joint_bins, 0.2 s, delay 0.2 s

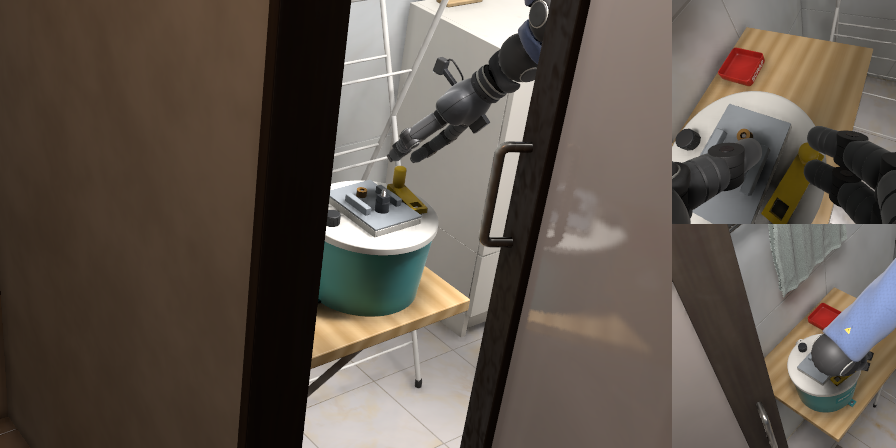R joints 130 27 -139 128 -76 -14 -25, 708 -322 247, 42 -46 -78, -86 -49 -18, 36, tips 0 -30 177, 15 29 178, -15 28 178. Torso joints 636. Base. Camera 1647 1128 1083, -42 -75 -50, -89 44 10

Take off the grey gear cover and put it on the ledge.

123 129 129 128 133 117 146 60 128 128 128 128 128 128 128 128 128 128 128 128 128
